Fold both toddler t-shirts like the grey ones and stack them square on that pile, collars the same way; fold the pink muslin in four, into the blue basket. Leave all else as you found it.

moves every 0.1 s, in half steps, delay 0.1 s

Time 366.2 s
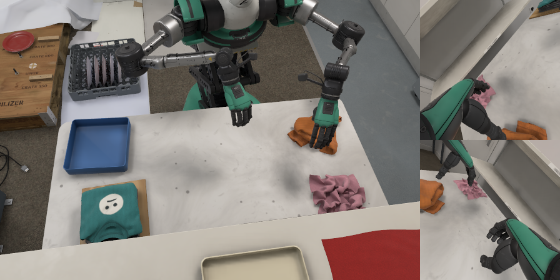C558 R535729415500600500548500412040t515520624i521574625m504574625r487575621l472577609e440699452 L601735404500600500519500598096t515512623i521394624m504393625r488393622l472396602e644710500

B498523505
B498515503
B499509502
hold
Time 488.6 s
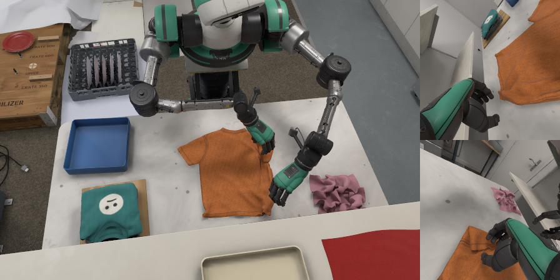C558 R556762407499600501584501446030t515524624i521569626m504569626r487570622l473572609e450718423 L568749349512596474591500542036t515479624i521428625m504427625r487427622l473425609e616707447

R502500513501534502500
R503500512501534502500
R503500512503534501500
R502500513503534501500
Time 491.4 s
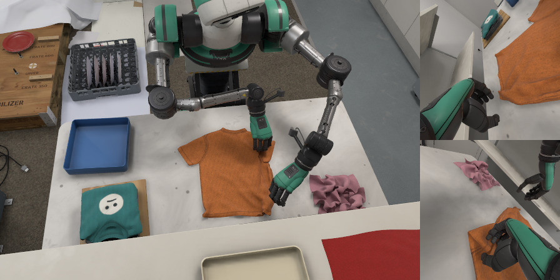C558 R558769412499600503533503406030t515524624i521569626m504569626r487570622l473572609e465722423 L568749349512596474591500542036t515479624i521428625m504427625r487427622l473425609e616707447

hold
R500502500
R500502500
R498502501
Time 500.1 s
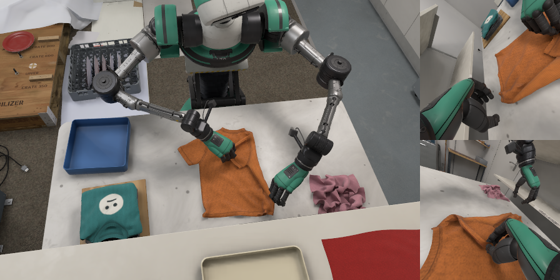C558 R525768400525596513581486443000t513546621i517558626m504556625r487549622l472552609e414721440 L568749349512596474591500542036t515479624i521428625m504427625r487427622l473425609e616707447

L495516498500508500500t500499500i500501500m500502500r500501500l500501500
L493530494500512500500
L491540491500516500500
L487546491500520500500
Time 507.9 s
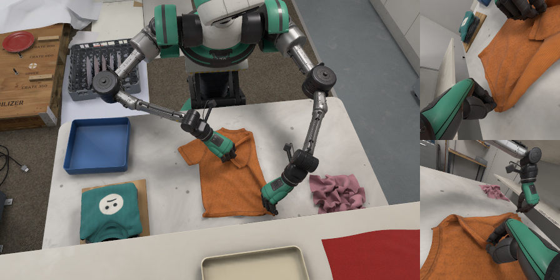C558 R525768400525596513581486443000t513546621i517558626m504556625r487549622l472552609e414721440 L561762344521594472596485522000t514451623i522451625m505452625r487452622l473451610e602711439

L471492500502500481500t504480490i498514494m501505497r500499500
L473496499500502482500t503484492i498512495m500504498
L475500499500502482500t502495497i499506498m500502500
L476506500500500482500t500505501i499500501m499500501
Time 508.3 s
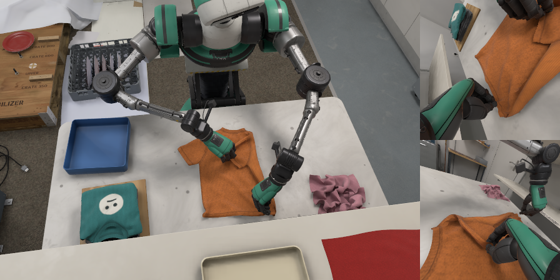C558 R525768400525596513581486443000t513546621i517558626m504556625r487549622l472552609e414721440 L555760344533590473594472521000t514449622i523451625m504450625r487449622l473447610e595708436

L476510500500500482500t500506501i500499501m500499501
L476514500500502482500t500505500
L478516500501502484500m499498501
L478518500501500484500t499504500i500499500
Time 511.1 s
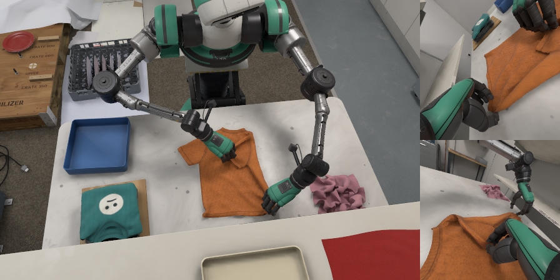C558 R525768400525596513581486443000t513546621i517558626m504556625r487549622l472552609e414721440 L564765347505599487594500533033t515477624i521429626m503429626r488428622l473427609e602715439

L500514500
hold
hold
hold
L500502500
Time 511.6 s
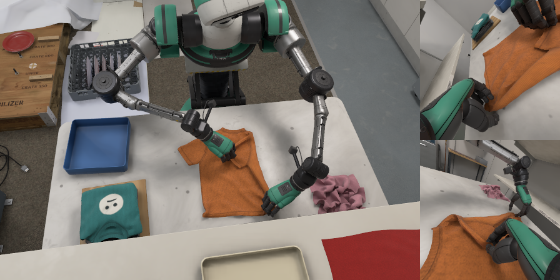C558 R525768400525596513581486443000t513546621i517558626m504556625r487549622l472552609e414721440 L564767347504599488595500533033t515477624i521429626m503429626r488428622l473427609e601716439

L500506500
L500506500
L502506499
hold
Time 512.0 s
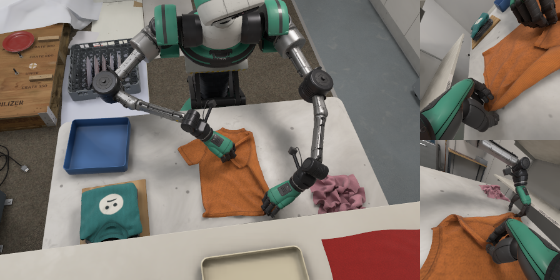C558 R525768400525596513581486443000t513546621i517558626m504556625r487549622l472552609e414721440 L564769347504599488595500533033t515477624i521429626m503429626r488428622l473427609e601717439

L500502500
L498502501
hold
L500502500
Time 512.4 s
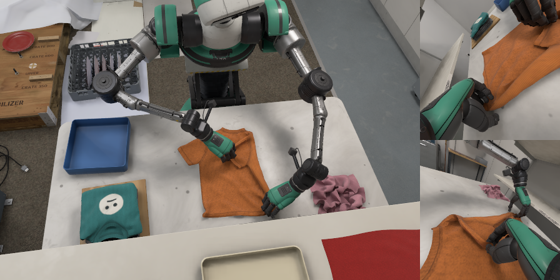C558 R525768400525596513581486443000t513546621i517558626m504556625r487549622l472552609e414721440 L564769347504599488595500533033t515477624i521430626m503429626r488428622l473427609e601717439

hold
hold
Li500499500
L500502500
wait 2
Lt500498500i500501500m501501500r500504500l500504500
Lt500494499i500503499m501502499r500507500l500506500
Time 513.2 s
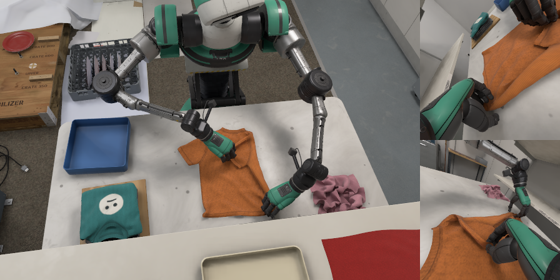C558 R525768400525596513581486443000t513546621i517558626m504556625r487549622l472552609e414721440 L564770347504599488595500533033t515477624i521430625m503429625r488429622l473427609e601717439

L498502501t500499500i500501500m500501500r500503500l500503500
Lt500494499i500503500m500502500r500504500l500504500
Lt500499500m500503500r500499500l500499500
Lt500496499m500501500r500502500l500502500
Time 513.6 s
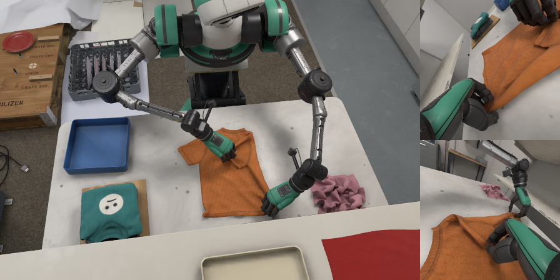C558 R525768400525596513581486443000t513546621i517558626m504556625r487549622l472552609e414721440 L564770347504599488595500533026t515472624i521432625m504431625r488434622l472432609e601717439

L500502500t500502500m500501500r500499500l500499500
Lt500499500i500501500r500503500l500503500
L500502500t500495499i500503499m500502499r500503500l500503500
Lt501490498i500505499m500503499
L500502500t501485496i500508498m500504499
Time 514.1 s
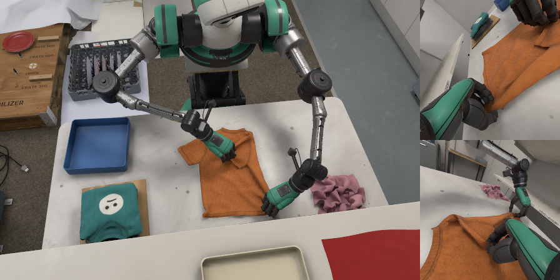C558 R525768400525596513581486443000t513546621i517558626m504556625r487549622l472552609e414721440 L563770347504599488595500533020t515469623i521434625m504433625r488437622l472435609e600717439

Lt502483494i500510498m500505499r500501500l500501500
L497500499t502483493i500510497m500506498r500502500l500502500
L497500499t501489496m500505499r500503500l500503500
L497502499t501492497i500507498
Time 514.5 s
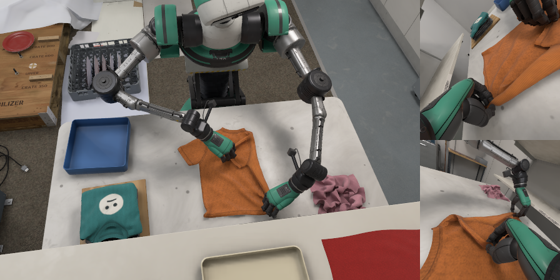C558 R525768400525596513581486443000t513546621i517558626m504556625r487549622l472552609e414721440 L563770347504599488595500533002t517456620i521441624m504439623r488438622l472436609e600717439

Lt500494498i500506498r500503500l500502500
Lt500497499i500505499m500501500l500502500
Lt499500501i500503500r500502500
Lt500496499i499505499m500501500
Lm500502500r500501500l500501500
L500504500t501489496i499508497m500504499r500502500l500502500
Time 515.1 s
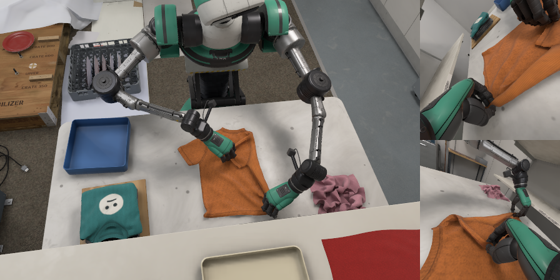C558 R525768400525596513581486443000t513546621i517558626m504556625r487549622l472552609e414721440 L563770346504599488595500533001t516457621i520441624m504441624r488443622l472441609e600717439

Lt501488495i500509497
L497502499t502482492i500512496m500505498
Lt502480490i500514495m500506498
L497504499t502479490
L497504499i499515495m501506498r500501500l501501500
L498502501t502478489i498516494m501507497
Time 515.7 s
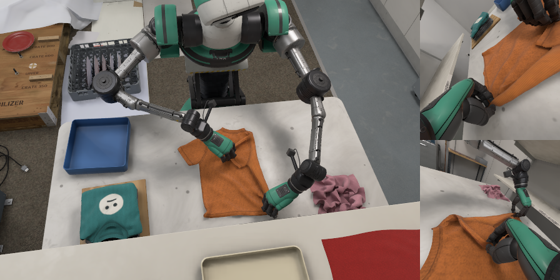C558 R525768400525596513581486443000t513546621i517558626m504556625r487549622l472552609e414721440 L562770346504599488595500533000t517457621i522441625m504442624r488444622l472442609e599717439

Lr500502500l500502500
hold
Li500517494
hold
Lt503477489m500507498
Li500517493l500501500
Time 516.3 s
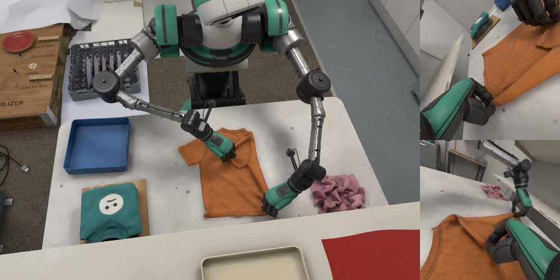C558 R525768400525596513581486443000t513546621i517558626m504556625r487549622l472552609e414721440 L562770346504599488595500533000t516457622i520441625m504443624r488446622l472444609e599717438

L500504500i500518493r500501500
Lt503476488m501508497r500502500l500502500
L500496500
L498490501500502496500
L497482499498502492500m500508496
L494472501498502487500i498519492
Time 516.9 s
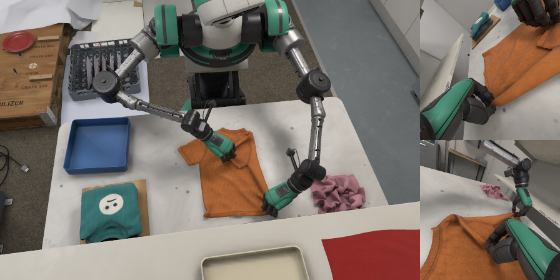C558 R525768400525596513581487443000t513546621i517558626m504556625r487549622l472552609e414722440 L562769346505599488595499532000t517457622i522441626m505443625r488448622l472446609e599717438

L487470502499502485500t502475487
L478478500499504483500
L472486498498504481500
L471492498499504479500
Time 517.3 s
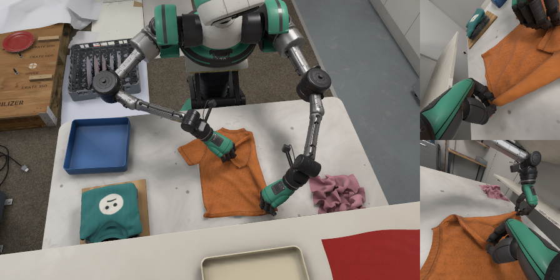C558 R525768400525596513581486443000t513546621i517558626m504556625r487549622l472552609e414721440 L560764346515598487595489530000t518457622i524442626m504443625r488448622l472446609e597713437

L469494499499504479500
L471500500499504479500
L473504499499504479500
L475510499499504479500
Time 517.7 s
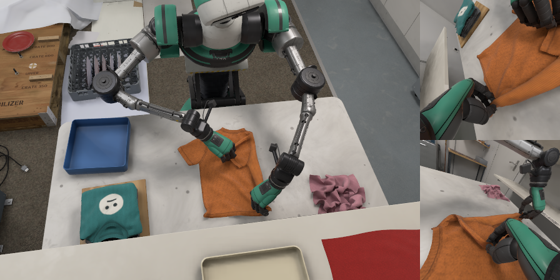C558 R525768400525596513581486443000t513546621i517558626m504556625r487549622l472552609e414721440 L554763345530594485593475528000t518457622i524442626m504443625r488448622l472446609e591710434

L477514498500506480500
L479516499499506483500
L483516501499504485500
L487512502499502489500
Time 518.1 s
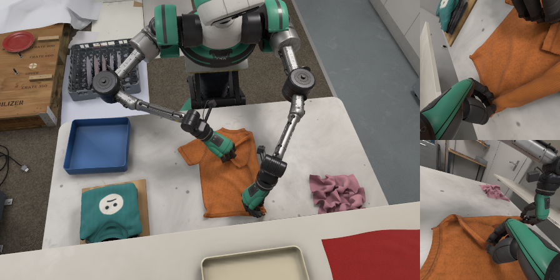C558 R525768400525596513581486443000t513546621i517558626m504556625r487549622l472552609e414721440 L549765345543589484589461524000t518457622i524442626m504443625r488448622l472446609e582709432

L494508501499502494500
L497504499
hold
hold
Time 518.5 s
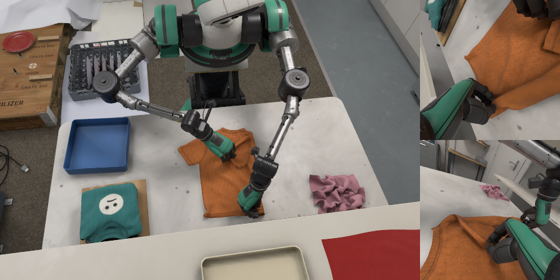C558 R525768400525596513581486443000t513546621i517558626m504556625r487549622l472552609e414721440 L548767345548586483587456523000t518457622i524442626m504443625r488448622l472446609e578709432

R498498501501500502500 L495498503498500505500
R496498502502500504500t505517492i503482493m500493497r500502500l500501500 L490496502496500511500t500480491i496515494m500506497r500499500l500499500
R495498504503500505500t503501499i503493497m500501499r500507500l500507500 L489496501496500515500t498497498i497504498m500498499r500492500l500493501
R495498504503500507500t502492503i502498499m500502500 L487496500495500518500t497506501i497500499m500498500l500494500
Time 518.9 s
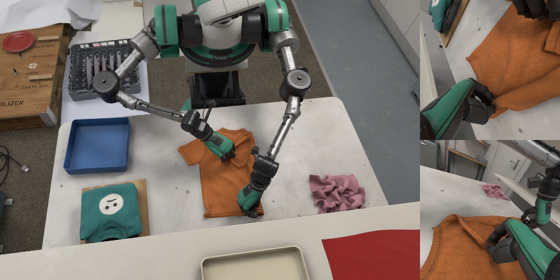C558 R524768400524596513581488443000t514546621i518558626m504556625r487549622l472552609e415721440 L546767345545588482588460524000t518457622i524442626m504443625r488448622l472446609e581710432

R493496503503498507500t500484503i501506499m501509500r500511500l500513500 L487496500496500520500t498515502i499493500m500492501r500490500l501488500e527502505
R491494504502496510500t500487503i501502500m500504501r500506500l500505500 L484494499495500522500t498512503i499496500m500496501r500496500l501496500
R490488502500496509500t500487501i501508500m500507500r500508500l500508500 L484490499494500520500t499513502i500492501m500493501r500493500l500492500
R490484502499494507500t500489500i500510500m500509500r500509500l500510500 L482486500495500518500t500510500i500491500m500491500r500490500l500491500
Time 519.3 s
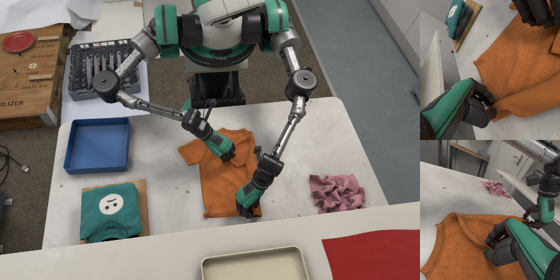C558 R522768401518597516583494444013t515533624i521561625m504562625r487560622l472563609e415720439 L543766344532592478593474525016t515468624i521437625m504437625r488438621l473435609e586711433

R487478500496494506500i500510500m500509500r500509500 L486480502496500515500i500492500m500492500
R486474498494492505500r500508500l500507500 L491478504498500510500
R490482498 L497484504500500504500
Rm500501500
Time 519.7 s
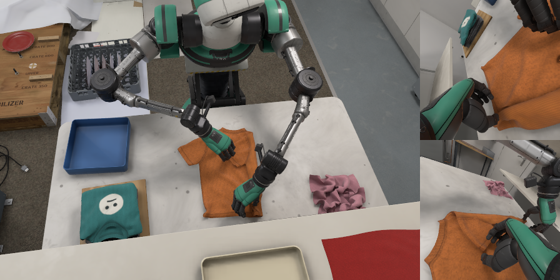C558 R520763401513598513585496448033t515523624i521571625m504570625r487570622l472573609e414717439 L540763345522594475595485526034t515477624i521429625m504429625r488428621l472427609e590712434

R500498500
L500500500
Rt500499500i500501500m500501500r500501500l500501500 Lt500503500i500497500m500497500r500497500l500497500
R494496501498498501500 L500494500499498503500
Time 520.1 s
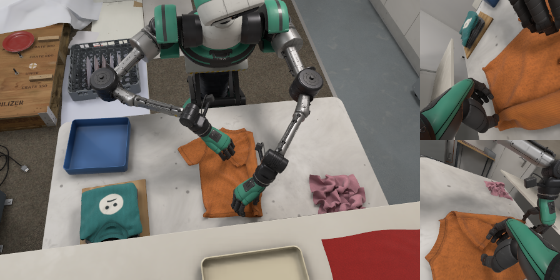C558 R519762401512598513586496449034t515522624i521571625m504571625r487572622l472574609e414717439 L539762345521595476596485526034t515478624i521428625m504428625r488428621l472427609e590711434

R488492499499496503500 L501490502500496504500l500497500
R480486496497492504500 L504482505501492506500
R473480495495488504500 L505476506502488510500
R466478494494486505500 L509470509503486512500
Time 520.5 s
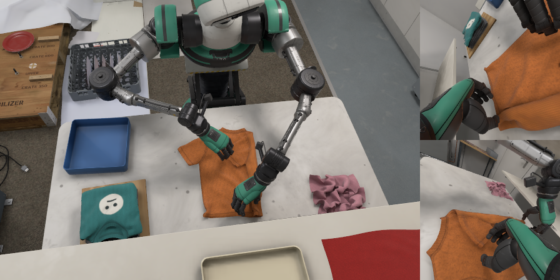C558 R517761400510599512587497452036t515522624i521572625m504572625r487573622l472575609e413716439 L540760345519595476595488529040t515481624i521426625m504426626r488425622l472423609e592711435

R462478494494484505500 L514470511502484513500
R462480494494484505500 L517472512502484513500
R463484493494484507500 L518474514503484512500
R465488492494484507500 L518478516505484511500
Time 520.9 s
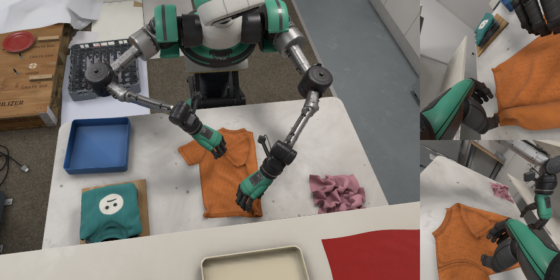C558 R509756398505600508592498462036t515522624i521572625m504572625r487573622l472575609e409714442 L542754347513597479592496540040t515481624i521426625m504426626r488425622l472423609e599710437

R466492494495484504500e488488512 L521480517504484509500
R464496495496482502500 L524482517505484506500
R464498495498482501500 L527482520504486505500
R466502494498482501500 L533484522506486504500
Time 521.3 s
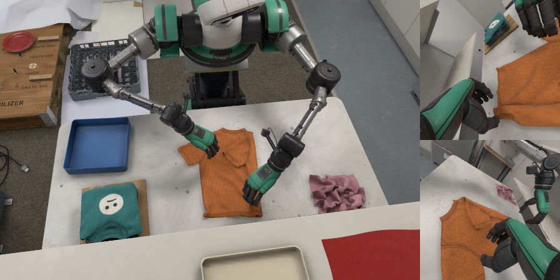C558 R501754397502600504597500474036t515522624i521572625m504572625r487573622l472575609e407712445 L546749351508598484586501551040t515481624i521426625m504426626r488425622l472423609e606709441

R469500495498482501500 L538484524507486506500
R469500495498482501500 L541484527507486506500e541488525
R467502496498482501500 L547484529506484504500
R467502496498482501500 L549484530506484504500
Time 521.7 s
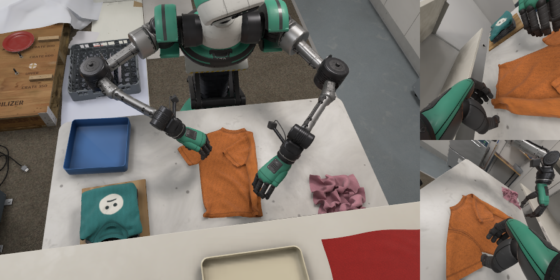C558 R494755395501600503599500488036t515522624i521572625m504572625r487573622l472575609e405712447 L554746356506599488580502559040t515481624i521426625m504426626r488425622l472423609e615707446

R469502495498480501500 L553486532506486504500
R471504494498482501500 L557490535506486504500
R471504496500482500500 L559490536507486506500
R470506497500482500500 L565490538507486506500
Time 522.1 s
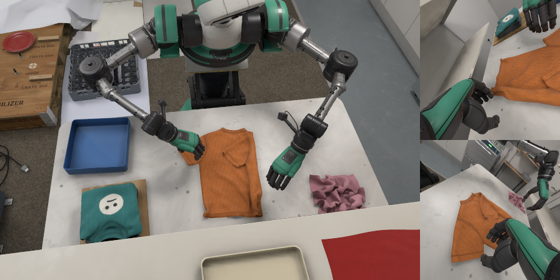C558 R487756394500600501600500502036t515522624i521572625m504572625r487573622l472575609e404713448 L565743364504600493573502568040t515481624i521426625m504426626r488425622l472423609e624706454

R471508496498482501500 L567492539506486504500
R476508496498484501500 L563496539506486504500e537492549
R479506497498486501500 L556496533506488504500e530490544
R484506499498488501500 L542496524505492502500
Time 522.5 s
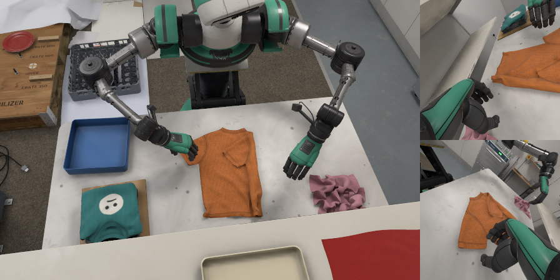C558 R481757393500600500599500515036t515522624i521572625m504572625r487573622l472575609e404714449 L579742372501600497565501576040t515481624i521426625m504426626r488425622l472423609e633706465

R488504499 L528498518503496501500
R496504500501496502500 L513502509
L504500503
R500500500500500500500
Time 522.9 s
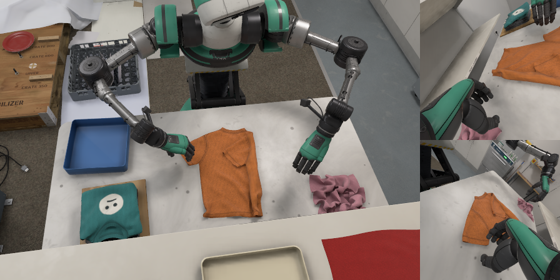C558 R478758392500600500598500521036t515522624i521572625m504572625r487573622l472575609e404714449 L586742377500600499562501579040t515481624i521426625m504426626r488425622l472423609e636705471

hold
hold
R503500505500496500500 L501500502500498500500
R505502511500492500500
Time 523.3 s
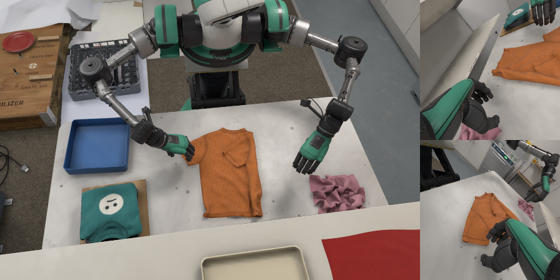C558 R478759392500600500598500521036t515522624i521572625m504572625r487573622l472575609e404714449 L586742377500600499562501578040t515481624i521426625m504426626r488425622l472423609e636705471

R509510518500486500500e503498496 L500500500
R509520520500480500500e506500493
R508530516499478498500
R504536509501482497500
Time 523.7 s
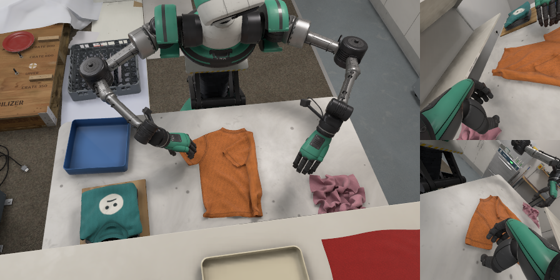C558 R480761396500600500595500531036t515522624i521572625m504572625r487573622l472575609e404714448 L586742377500600499561501579040t515481624i521426625m504426626r488425622l472423609e636705471

R502534504501490497500
R500528500
R500516500
hold
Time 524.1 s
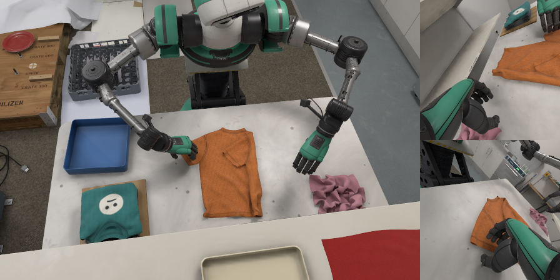C558 R480768397501600500592499539036t515522624i521572625m504572625r487573622l472575609e405717447 L586742377500600499561501579040t515481624i521426625m504426626r488425622l472423609e636705471

hold
hold
R500502500502500499500
R500506500
R500510500500500500500
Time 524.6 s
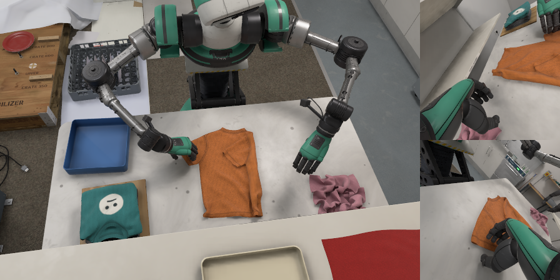C558 R480769397502600501592498539036t515522624i521572625m504572625r487573622l472575609e406717447 L586742377500600499561501579040t515481624i521426625m504426626r488425622l472423609e636705471

R500510500
R501510502
hold
R500504500
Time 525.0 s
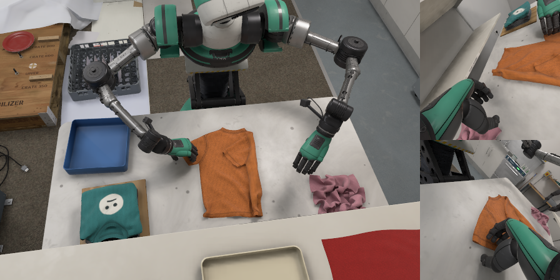C558 R480771397502600501592498539036t515522624i521572625m504572625r487573622l472575609e406718447 L586742377500600499561501579040t515481624i521426625m504426626r488425622l472423609e636705471

R500506500
hold
Rm500501500
R498504501
Ri500501500
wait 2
R500504500t501502500i500499500r500495500l500495500
R503504501t501507499i500497500m500499500r500494500
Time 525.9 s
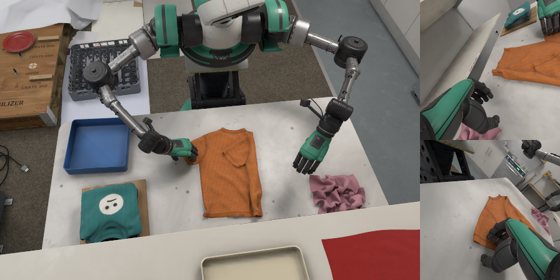C558 R480772397502600501592498539036t515522624i521572625m504572625r487573622l472575609e406718447 L586742377500600499561501579040t515481624i521426625m504426626r488425622l472423609e636705471

Rt501514497i500493499m500497499l500495500
R504504503t502523494i500489498m500494499
Rt502519495i500489498m500494499r500498500l500498500
R503502501t502518494i500489497m500493499r500497500l500497500
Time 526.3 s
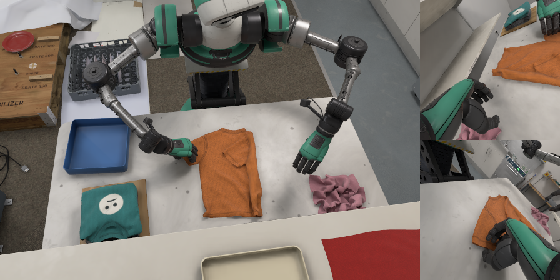C558 R481772397502600501592498539018t516534622i521566624m504569624r487567622l472569609e406718447 L586742377500600499561501579040t515481624i521426625m504426626r488425622l472423609e636705471

R503502501t498487505i500502502m500499502r500498500
R504502503t498490504i500503501m500502501r500496500l500496500
R504502503t500501500i500497500m500499500r500496500l500496500
R504504503t502519493i499491498m500496499r500496500l500496500
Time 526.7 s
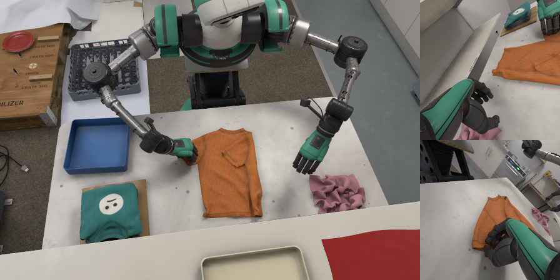C558 R482772397502600501592498539011t515537623i521561624m504564624r487564622l472566609e406718447 L586742377500600499561501579040t515481624i521426625m504426626r488425622l472423609e636705471

R504504503t502521491i499489497m500494499
R503504501t502514494r500498500l500498500
R503504501t502515493i500490496m500496499r500497500l500497500
R503504501t502514494
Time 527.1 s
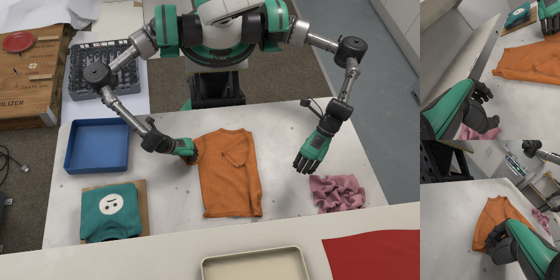C558 R482772398502600501592498539000t516547619i520558624m504559623r487560622l472562609e406719447 L586742377500600499561501579040t515481624i521426625m504426626r488425622l472423609e636705471

R504504503t503516493i500488496m500496499
R504504503t503516492i499487495r500498500l500498500
R504504503i499486495m500496499
R504504503t503516492r500498500l500498500
